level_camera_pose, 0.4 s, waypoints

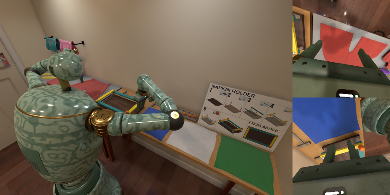R -40 561 704, -14 98 12, -64 0 -77, 36. L -574 497 980, 0 100 0, -88 0 47, 110. Base. Camera 687, 0 57 82, 100 0 0
R490640426486598512436500423036 L356624495500600500412500547110 B500500500

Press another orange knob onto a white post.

R529643430490598515418501442036
